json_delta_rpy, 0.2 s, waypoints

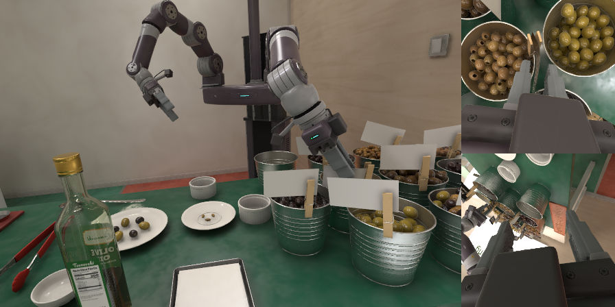R 456 -45 270, -3 73 -68, -61 -55 -57, 72. L 517 570 173, -23 48 -84, 97 19 -16, 22. Camera 1052 690 376, -75 -60 -29, -61 79 -7

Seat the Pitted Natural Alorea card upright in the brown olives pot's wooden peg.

{"right": {"position": {"x": 0.0, "y": 0.1, "z": 0.0}}, "left": {"position": {"x": -0.9, "y": -0.5, "z": 0.4}, "rotation": {"roll": 0.4, "pitch": 0.0, "yaw": 0.0}, "grip": 0.00}}
